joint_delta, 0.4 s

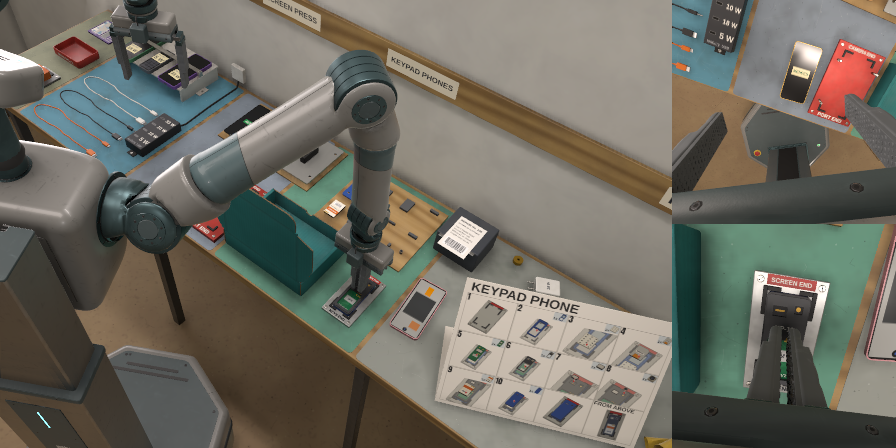R joints -26 134 -54 126 -27 3 -11, 239 -612 45, 0 0 -100, -47 -88 0, 7. L joints 111 8 -85 93 111 -96 87, 518 -67 348, 0 0 -100, 0 -100 0, 128. Torso joints 706. Base. Camera -593 -632 1279, 63 7 -77, 16 -99 5

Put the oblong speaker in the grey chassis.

R478540591446521587521516 L499500500499500500499500 B500500500
